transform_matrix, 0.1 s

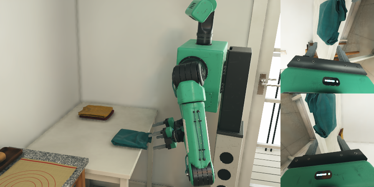R 292 -100 824, 92 11 -37, 37 4 93, 68. L 271 35 826, 92 11 -38, -37 -4 -93, 68. Base. Camera -110 1391 1586, 31 -90 -32, -94 -33 3
right matrix: -0.116 0.370 0.922 0.292 0.993 0.039 0.110 -0.100 0.004 0.928 -0.372 0.824; gripper: 0.068
left matrix: 0.114 -0.373 0.921 0.271 -0.993 -0.041 0.107 0.035 -0.002 -0.927 -0.375 0.826; gripper: 0.068
base: 0.000 0.000 0.000

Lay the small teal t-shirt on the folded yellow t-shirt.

right matrix: -0.116 0.313 0.942 0.291 0.993 0.037 0.110 -0.097 0.000 0.949 -0.316 0.808; gripper: 0.078
left matrix: 0.114 -0.310 0.944 0.272 -0.993 -0.033 0.110 0.035 -0.003 -0.950 -0.312 0.809; gripper: 0.078
